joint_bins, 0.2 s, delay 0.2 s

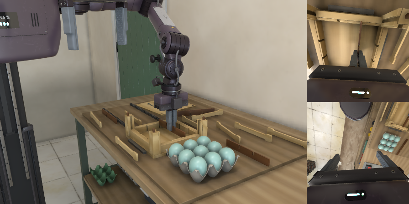R joints 153 -4 -140 99 -25 55 -164, 440 6 381, 1 -1 -100, 0 100 -1, 110. L joints 80 80 -113 111 -62 -13 98, 320 386 57, -2 1 -100, 34 94 0, 3. Torso joints 848. Base. Camera 889 -352 416, -63 72 -28, 76 65 -3

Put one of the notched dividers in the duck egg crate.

128 128 128 128 128 128 128 255 125 126 127 125 132 127 127 0 128 128 128 128
